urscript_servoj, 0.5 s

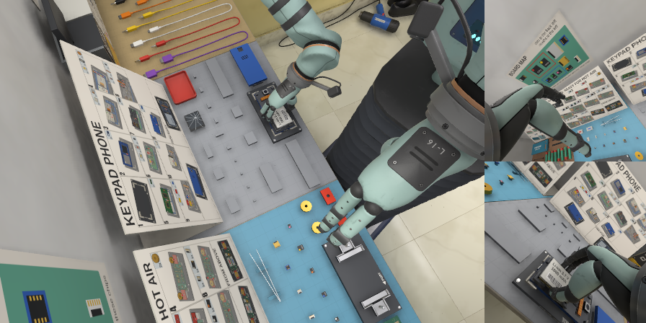R joints 55 74 -112 140 28 -91 156, 269 -280 38, -2 5 -100, 94 -34 -4, 38, tips 13 14 104, 18 64 105, 4 65 105. L joints 126 38 -87 90 120 -94 108, 471 -29 463, 0 0 -100, -100 0 0, 81, tips 13 10 103, 18 -89 104, 3 -90 105. Torso joints 355. Base. Camera 614 -52 799, -23 -25 -94, -71 70 -1
servoj([0.9651, 1.2911, -1.9521, 2.4369, 0.4835, -1.5871, 2.7242]) # right
rq_move(133) # right
set_thumb([0.013, 0.014, 0.104]) # right
set_index([0.018, 0.064, 0.105]) # right
set_middle([0.004, 0.065, 0.105]) # right
servoj([2.2035, 0.6656, -1.5235, 1.5752, 2.0889, -1.6472, 1.8882]) # left
rq_move(0) # left
set_thumb([0.013, 0.010, 0.103]) # left
set_index([0.018, -0.089, 0.104]) # left
set_middle([0.003, -0.090, 0.105]) # left
set_torso([0.355])
set_base([0.000, 0.000, 0.0000])

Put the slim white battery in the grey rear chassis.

servoj([0.9620, 1.2917, -1.9524, 2.4270, 0.4724, -1.5711, 2.7204]) # right
rq_move(179) # right
set_thumb([0.014, 0.025, 0.103]) # right
set_index([0.018, 0.057, 0.104]) # right
set_middle([0.004, 0.060, 0.104]) # right
